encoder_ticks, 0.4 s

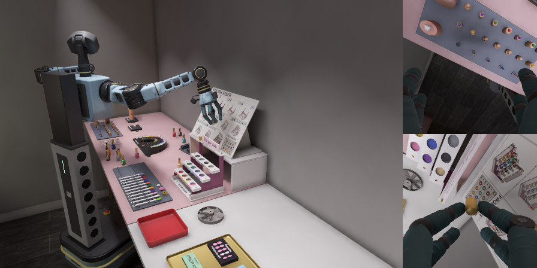R joints 82 118 -66 80 -104 92 134, 185 -770 1082, 4 -36 -93, 100 9 1, 13, tips 17 -12 133, 19 17 134, -19 21 131, -19 -21 131. L joints 44 100 -36 118 -79 94 -68, 355 421 1017, 0 0 -100, 0 -100 0, 112, tips 19 66 131, 19 -66 131, -19 -66 131, -19 66 131. Torso joints 682. Base. Camera -874 -1451 1458, 77 55 -33, 58 -82 -1
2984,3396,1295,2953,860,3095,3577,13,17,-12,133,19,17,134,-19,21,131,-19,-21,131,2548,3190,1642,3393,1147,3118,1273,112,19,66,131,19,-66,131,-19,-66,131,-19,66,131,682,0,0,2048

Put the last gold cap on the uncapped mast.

2958,3295,1190,2609,840,2958,3573,0,17,-11,132,19,14,132,-19,21,131,-19,-21,131,2549,3189,1645,3393,1148,3122,1274,112,19,66,131,19,-66,131,-19,-66,131,-19,66,131,681,0,0,2048
